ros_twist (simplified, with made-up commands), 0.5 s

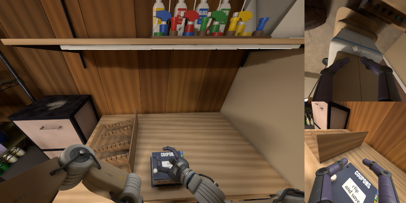R 390 -60 1017, 79 50 -36, 61 -72 33, 36, tips 0 -27 146, 0 26 147. L 143 33 776, -27 -11 -96, 40 -92 -1, 27, tips 0 22 146, 0 -22 147. Base. Head -2 32. Camera 105 -5 1503, 85 -3 -53, -3 -100 0

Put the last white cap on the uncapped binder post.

right_twist: {linear: {x: 0.000, y: 0.000, z: 0.000}, angular: {x: 0.00, y: 0.00, z: 0.00}}
right_gripper: {position: 0.036}
right_thumb: {thumb_x: 0.000, thumb_y: 0.000, thumb_z: 0.000}
right_index: {index_x: 0.000, index_y: 0.000, index_z: 0.000}
left_twist: {linear: {x: -0.004, y: -0.002, z: -0.027}, angular: {x: 0.00, y: 0.00, z: 0.00}}
left_gripper: {position: 0.026}
left_thumb: {thumb_x: 0.000, thumb_y: 0.000, thumb_z: 0.000}
left_index: {index_x: 0.000, index_y: 0.000, index_z: 0.000}
cmd_vel: {linear: {x: 0.000, y: 0.000}, angular: {z: 0.000}}
head: {pan: 0.00, tilt: 0.00}
